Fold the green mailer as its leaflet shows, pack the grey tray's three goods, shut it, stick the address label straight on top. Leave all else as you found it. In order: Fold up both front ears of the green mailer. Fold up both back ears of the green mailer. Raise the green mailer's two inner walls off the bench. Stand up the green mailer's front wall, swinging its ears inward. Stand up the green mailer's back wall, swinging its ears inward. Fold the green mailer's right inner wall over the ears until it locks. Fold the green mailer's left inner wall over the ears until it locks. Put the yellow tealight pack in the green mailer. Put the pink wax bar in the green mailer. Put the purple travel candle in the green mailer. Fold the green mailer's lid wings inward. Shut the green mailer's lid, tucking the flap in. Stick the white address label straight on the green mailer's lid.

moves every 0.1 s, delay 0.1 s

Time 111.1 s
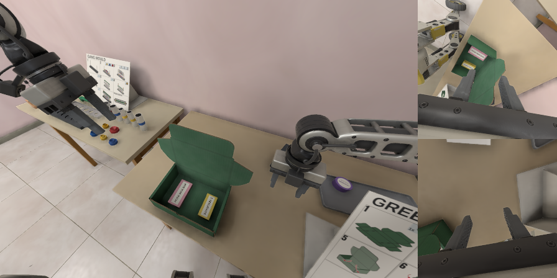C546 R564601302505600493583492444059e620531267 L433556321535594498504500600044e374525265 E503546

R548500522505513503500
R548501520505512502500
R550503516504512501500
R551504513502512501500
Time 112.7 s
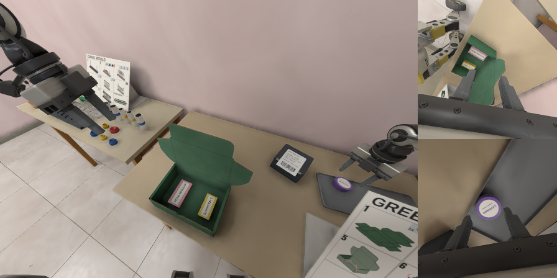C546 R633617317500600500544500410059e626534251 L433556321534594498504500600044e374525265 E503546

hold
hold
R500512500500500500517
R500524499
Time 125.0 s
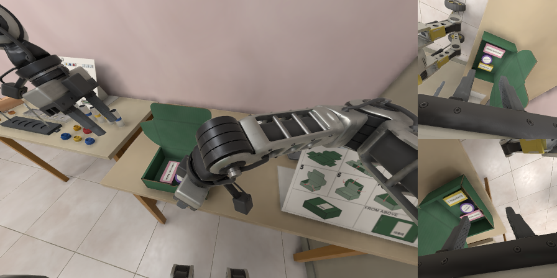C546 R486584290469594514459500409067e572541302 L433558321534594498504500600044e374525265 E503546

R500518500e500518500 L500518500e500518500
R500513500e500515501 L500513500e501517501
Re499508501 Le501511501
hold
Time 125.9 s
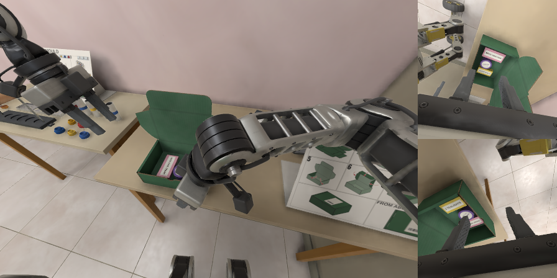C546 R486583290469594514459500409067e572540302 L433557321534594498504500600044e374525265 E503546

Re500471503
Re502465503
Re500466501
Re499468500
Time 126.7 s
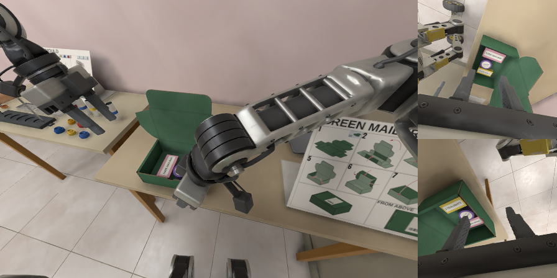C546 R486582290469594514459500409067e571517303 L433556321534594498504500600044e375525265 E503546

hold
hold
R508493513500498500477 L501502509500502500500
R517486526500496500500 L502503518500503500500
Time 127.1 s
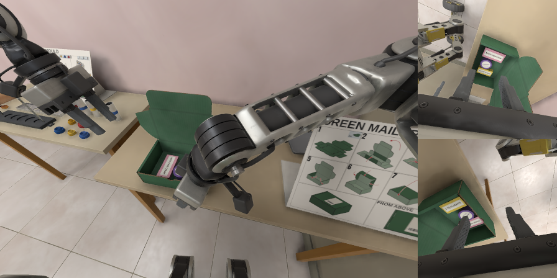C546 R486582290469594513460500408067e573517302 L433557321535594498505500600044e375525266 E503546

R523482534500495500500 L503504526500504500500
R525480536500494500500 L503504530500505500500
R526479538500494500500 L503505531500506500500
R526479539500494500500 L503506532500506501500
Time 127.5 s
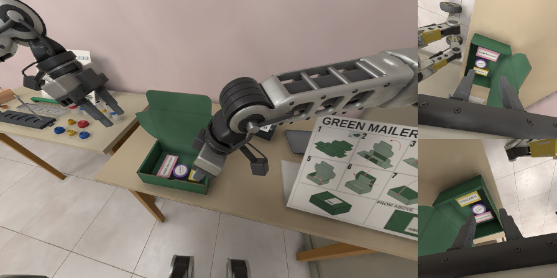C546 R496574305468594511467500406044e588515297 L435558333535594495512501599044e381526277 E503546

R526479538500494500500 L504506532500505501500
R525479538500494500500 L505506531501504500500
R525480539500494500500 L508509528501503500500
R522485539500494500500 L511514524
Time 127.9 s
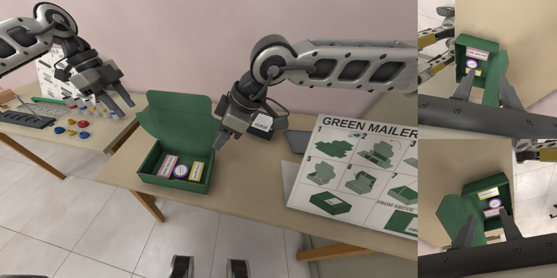C546 R509564324466594507476499403044e594515293 L437562347534594493519501598044e389526288 E503546

R512501537500496500500 L513522514e511505510
R500518532500498499500 L512527504e503506503
R491530520501499499500 L509525499
R488533508e490511507 L507521498
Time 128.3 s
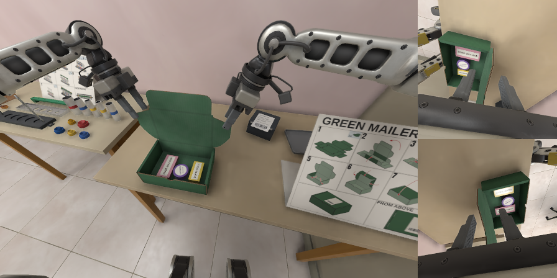C546 R511567337466594505480499402044e590520296 L442571351533594493520501598044e392529291 E503546

R492521502 L505512498
R497507500
hold
hold
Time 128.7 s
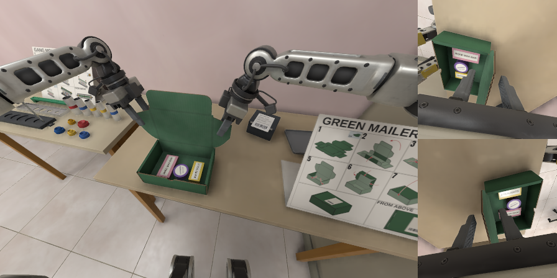C546 R508575338466594506480500402044e589521297 L443575350533594493520500598044e392530291 E503546

hold
hold
hold
L500499501
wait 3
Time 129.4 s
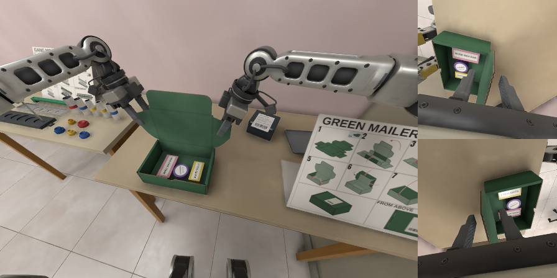C546 R508575337466594506480500402044e589521297 L443575351533594493519500598044e392530291 E503546

R500500500500500500460 L500500500500500500460
R500500500500500500460 L500500500500500500460
R500500500500500500468 L500500500500500500464
hold
R501500501500508500500 L501500498500492500500
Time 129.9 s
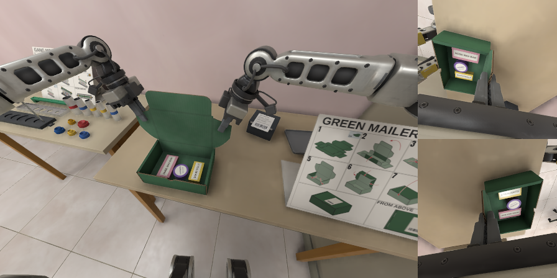C546 R508575338466594507480500402002e589521297 L443575351533594493520500598002e392530291 E503546

R503499501500521500500 L503500494500477500500
R505499501500530500500 L506500491500466500500
R504499501500534500500 L507500491500463500500
R504499501500535500500 L509500492499462500500
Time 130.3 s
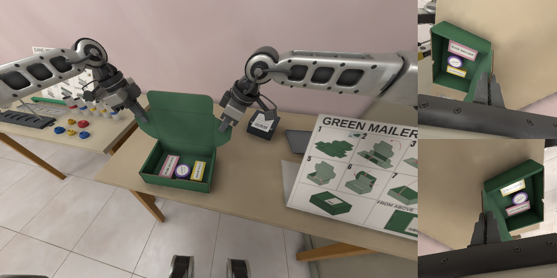C546 R510575338470594517450500413002e590518296 L445575348534594506483500599002e386530284 E503546

R503499502499535500500 L510500492499462500500
R503500502499534500500 L510500492499462501500
R502500502500534499500 L511501493500462501500
R502500503500535499500e483489506 L512501494500461500500
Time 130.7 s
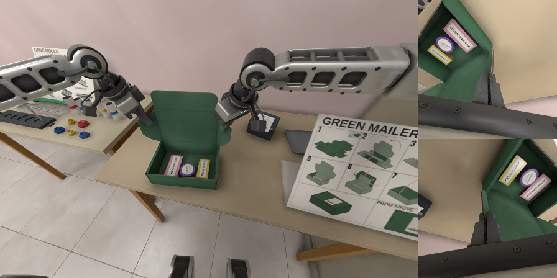C546 R511575338482594529414499449002e587515297 L449574345526594522434500575002e384529282 E503546

R502499504500535500500 L513500496499461500500
R500500504499535500500 L513500497499462500500e514494516
R497500503499535500500 L511501498499462501500
R495499501500528500500 L509500499500462501500
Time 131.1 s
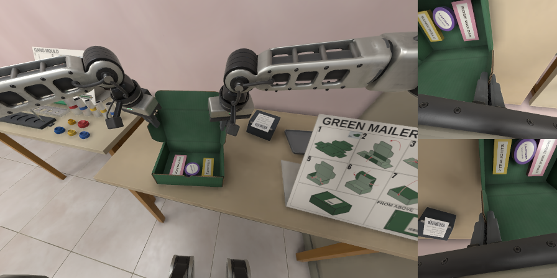C546 R510575340501594534400500504002e578512300 L456574343507594533402500521002e390527288 E503546

R497500500500518500500 L507501499500464500500
R500500500500501500500 L504501500500481500500
R505500499500482500500 L497501500500510500500
R507500499500470500500 L492501500500530500500
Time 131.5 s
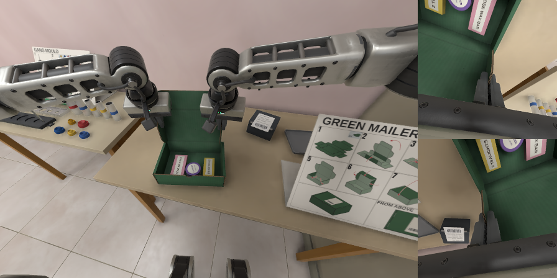C546 R510575340504594534401500512002e577512300 L458574343497594534400500493002e393527292 E503546

R507500500500467500500e525502491 L491501501500536500500
R507500502500466500500 L491501502499537500500
R507500502500466500500 L491501503499538500500
R505500501500474501500 L493501502500530500500
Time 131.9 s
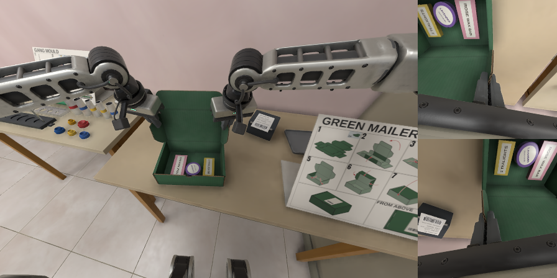C546 R513575341486594530410500457002e587514296 L454574344518594529414500552002e386528285 E503546

R503500500500487500500 L497501501500514500500
hold
hold
L499500500500500500540
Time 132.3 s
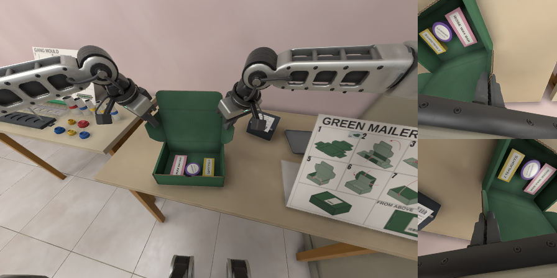C546 R514575341482594529415500447002e590515296 L453575344521594527421500562002e386529284 E503546

R500500500500500500500 L499500500500500500540
L500500500500500500533
hold
hold
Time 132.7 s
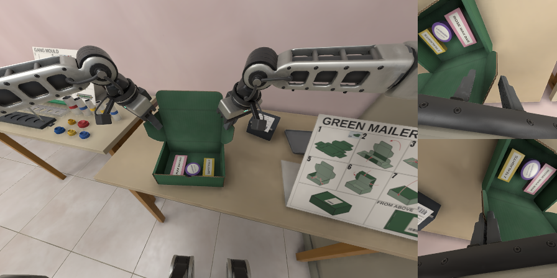C546 R514575341482594529415500447002e590515295 L453575344521594527421500562052e385529284 E503546

hold
L500497499500501500500
L496483496500503500500
L491470493501506499500
L488471495504511490500
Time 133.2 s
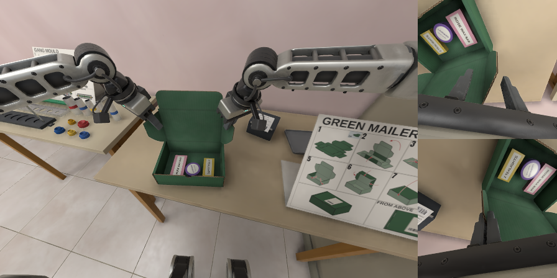C546 R514575341482594529415500447002e590515295 L452570343522594526423500564052e384527282 E503546

L488480500508515481500
L488491505512518474500
L490498508514518471500
L489501509514518470500
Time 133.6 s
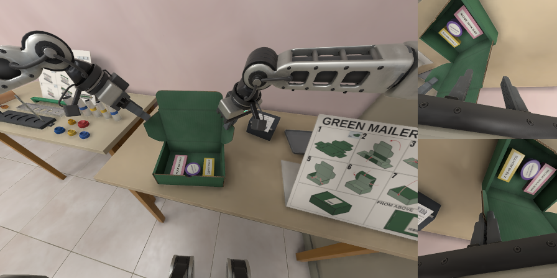C546 R514575341482594529415500447002e590515295 L447563343555578529442511581052e375531267 E503546

L488500508514518470500
L487499508514517470500
L487499507515518470500e507519511
L487500506516519469500
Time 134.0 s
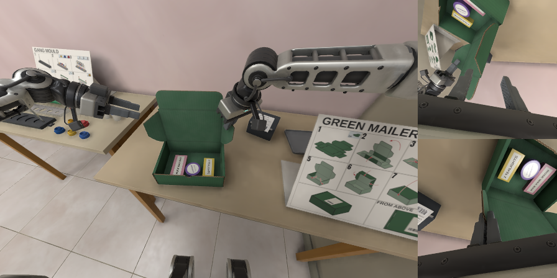C546 R514575341482594529415500447002e590515296 L441563347589540522470513595052e375538265 E503546

L487502507515518470500
L494519509510514478500
L505535511505511488500
L523531505502510496500
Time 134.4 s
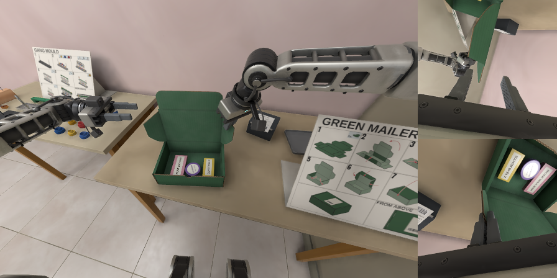C546 R514575341482594529415500447002e590515295 L438571351600501502498501600052e388552280 E503546

L539517497501509499500
L543506490500508500500
L541502487500508501500
L537500489500508501500e506500507
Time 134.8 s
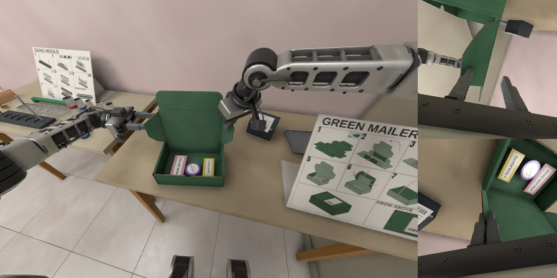C546 R514575341482594529415500447002e590515296 L453576348599499490510501599052e394556284 E503546

L534500494500507500500
L522499497500504500500
L509499499
hold
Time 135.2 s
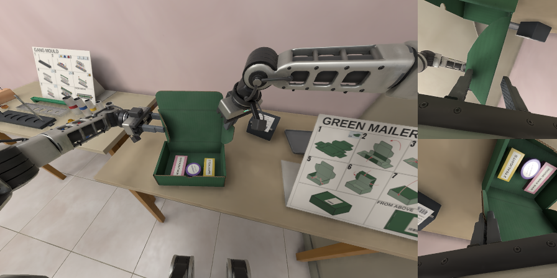C546 R514575341482594529415500447002e590515295 L464575345598500481519501598052e396556287 E503546

hold
L503500505500500500460
L504500508500500500460
L503500506500499500462
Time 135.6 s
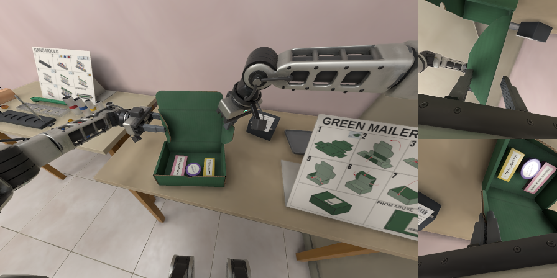C546 R514575341482594529415500447002e590515296 L465575347598500482518501598024e398556289 E503546

hold
L501500500500500500500
hold
hold
hold
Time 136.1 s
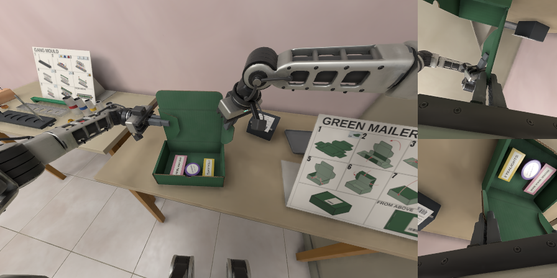C546 R514575341482594529415500447002e590515295 L465575348598500483517501598006e398556289 E503546

R500500501500500500512
hold
R500500500
hold
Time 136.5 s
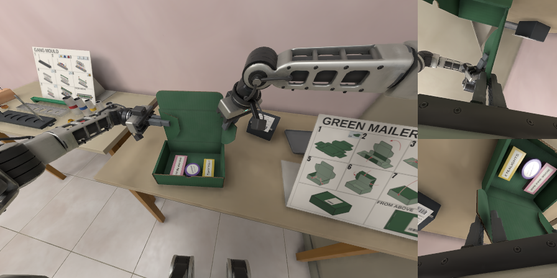C546 R514575341482594529415500447014e590515295 L465575348598500482518500598006e399556289 E503546

R502491497
R505476493
R510469491497502503500
R515473490493507507500
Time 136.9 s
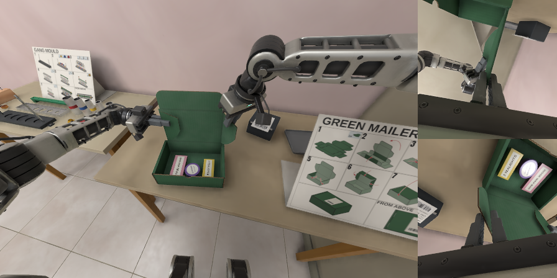C546 R516566338480594527415497448014e593512293 L465575348598500482518500598006e399556289 E503546

R519485491488512512500
R521498493484515516500
R521507496482517519500
R521509497482518519500
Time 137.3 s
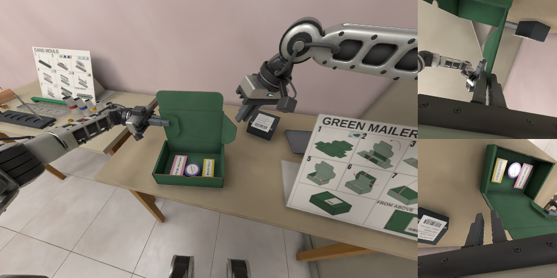C546 R526564335460591511410464475014e603517286 L465575348598500482518501598006e399556289 E503546

R519512498483518518500
R515517501483517517500
R502522504487512513500
R484524506494506506500e493510508
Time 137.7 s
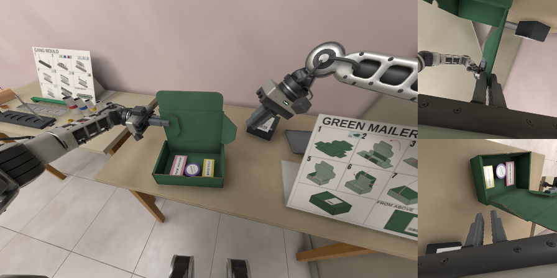C546 R530571336444583503417444503014e610526281 L465575348598500482518500598006e398556289 E503546

R472519504
R468509499
R472503493 L500501496505500500500
R478503490 L499502489514501499500
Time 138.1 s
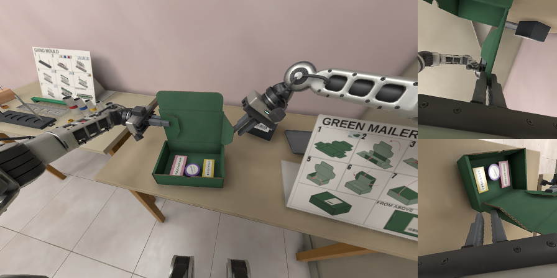C546 R518576335443582503418443505014e604527286 L465575347598500482518498598006e398557288 E503546

R484506488 L499503483521501499500
R488509485 L499505481524501499500
R492511483 L500507480524501499500
R496513483 L500509481524501500500
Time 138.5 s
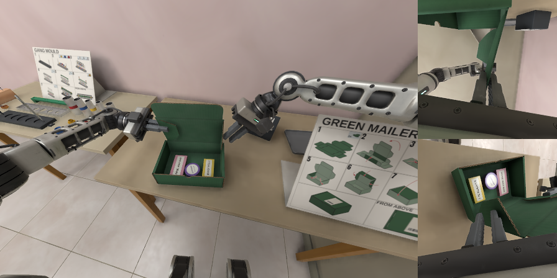C546 R513580329443582503418443504014e604528287 L465577340598504483517466592006e392558281 E503546

R498515483500500501500 L500511482524502500500
R499517483 L500512483523501500500
R499519484 L500513484523501500500
R499520485 L500515485523501500500e491500488
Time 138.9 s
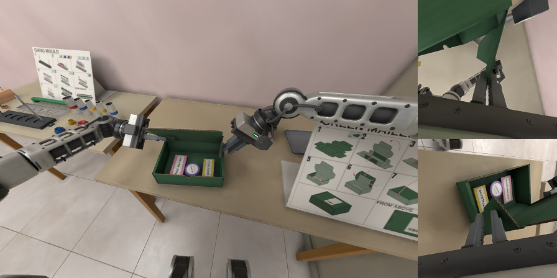C546 R512587322442582503418442505014e606530285 L464581332599508485517436575006e387559275 E503546

R499520487e502505498 L501516486523501500500
R499520489e501504499 L501516488523500500500
R499515492 L501513491517500501500
R499508495 L501507496509500501500
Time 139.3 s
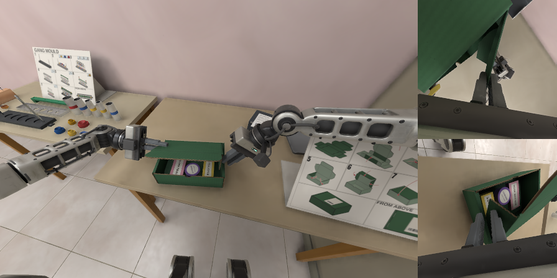C546 R512595317442582503418442505014e607533284 L464588327599511488515415550006e385560270 E503546

hold
hold
hold
R509490493500499500486
R516477486
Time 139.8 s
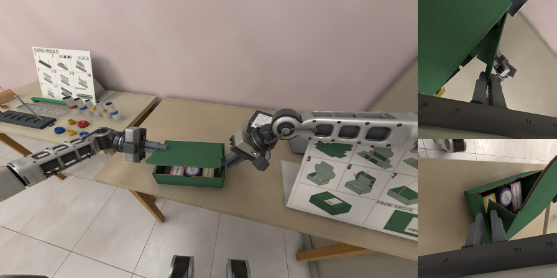C546 R513593316442582503418442504002e608532282 L464588327599511487516414549006e385560269 E503546

R510465480
R498459477 L500501501
R491456477
R485458479
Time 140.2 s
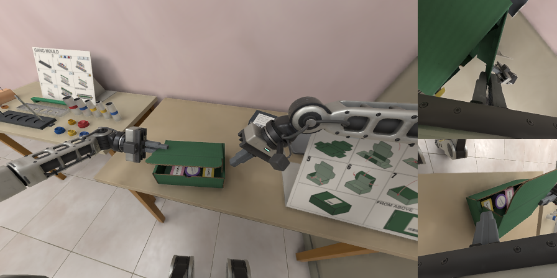C546 R515579308442582503418442504000e612525278 L464588327599511487515414549006e385560270 E503546

R471472487e482480518
R456486495
R449495502
R448497503
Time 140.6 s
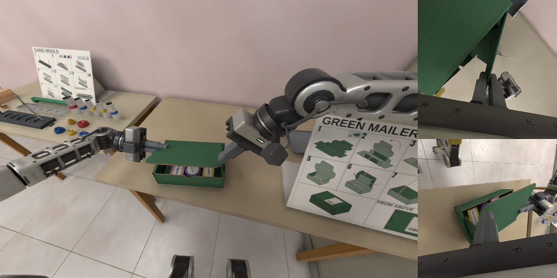C546 R498568303443582503418443504000e600518289 L464587327599511487516414549006e385560270 E503546

R448498504
R448500503
R450507499e452495520
R455514495e454500516
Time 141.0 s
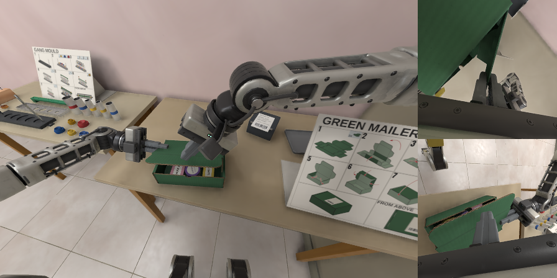C546 R475568304443582502418443504000e578515301 L464587327599511487516414549006e385560270 E503546

R471523492e468507510
R487532492
R497536499501500500500
R500536508502500500500
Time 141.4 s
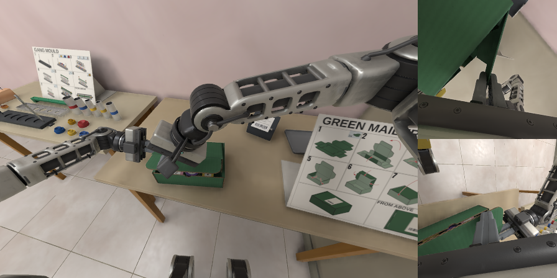C546 R467578301443582503418443504000e569520304 L464588327599511488516414548006e385560270 E503546

R502531519506500500500
R502524527510501500500
R502513526509501500500 L501499496498500501500
R502504521506500500500 L501499493
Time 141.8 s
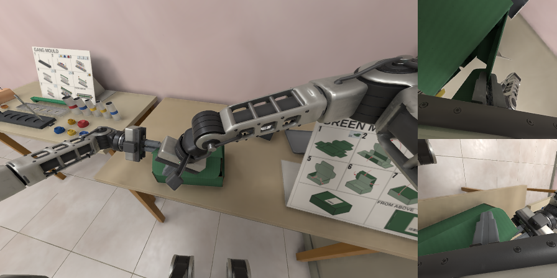C546 R467590308443581510418443499000e568526304 L464587328599511489515414549006e385560269 E503546

R502500517504500500500 L502499491499501501500
R502500516504501500500e500496500 L502501491
R502505512 L502505490505503500500
R501511507 L502509488510505500500
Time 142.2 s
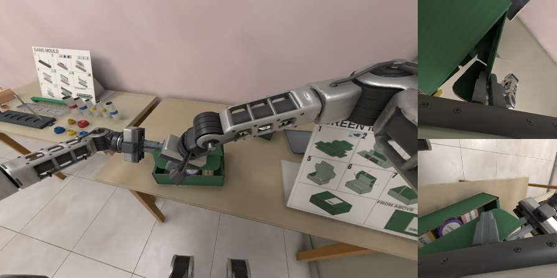C546 R467591312443581514418443497000e568526304 L463588327599512493514415550006e383559267 E503546

R501514505 L503511487512506500500e502509496
R501513503 L503511487512507501500e505516493
R501505498499498500500 L504509489510507501500e508518494
R500497492497497500500 L504507493507506501500e509516498
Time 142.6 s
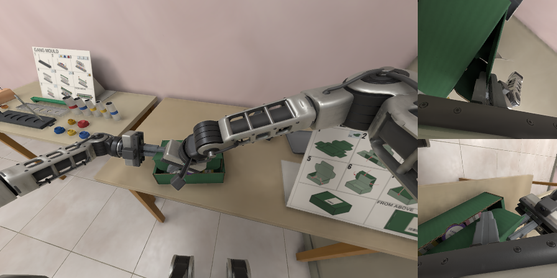C546 R467596311443581514418443499000e567529304 L463591325599512495513407534006e384564263 E503546

R500492489496497500500 L504507496506506501500e510515500
R501494487496498499500 L502505500505504501500e509513500
R501496492 Le505507499
R500499497499500500500 L500502500
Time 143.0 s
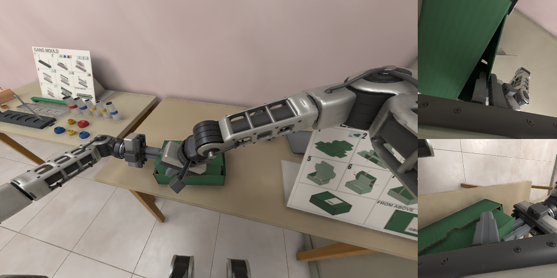C546 R467594307443582509418443500000e567527304 L464593325599512491514405528006e388570263 E503546

R500500499 L500502500501500502500
hold
R501497501
R501485503497500500500
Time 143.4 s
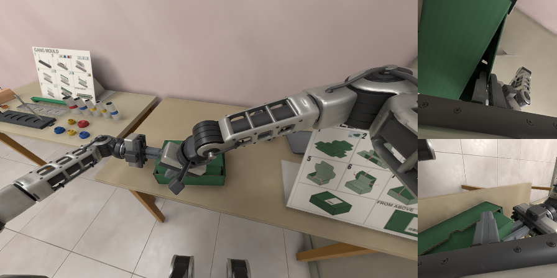C546 R467593306443582509418443500000e568527304 L464593325599512491514405527006e388570263 E503546

R501474509494500500500
R505480524495500500500
R508494537497500500500
R507508535
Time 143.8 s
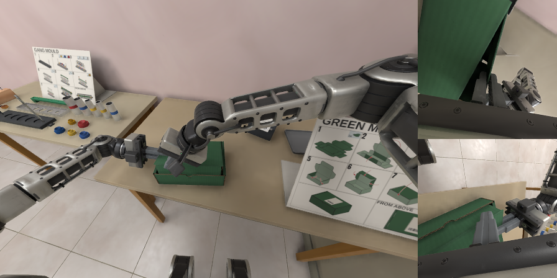C546 R469586316443582503418443504000e570525304 L464593325599512491514405527006e388570263 E503546

R505515525
R503512513
hold
R501502502500500500500
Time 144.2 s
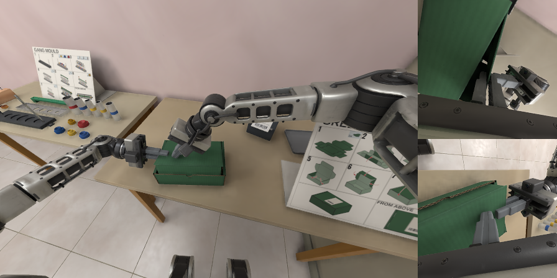C546 R470590322443582503418443504000e570529304 L464593325599512491514405527006e388570263 E503546

hold
hold
R501501500501500500522 L500500500500500502516
hold
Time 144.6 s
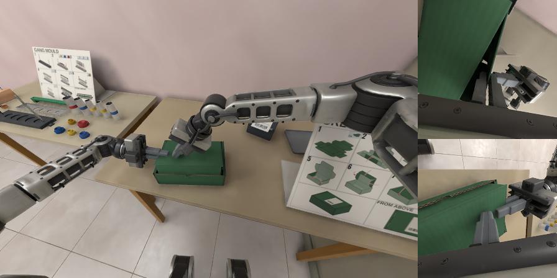C546 R470590323442582502418442504000e571530304 L464593325599512491514405527006e388570263 E503546

R501502500
hold
L496500501
L482498502e498499496
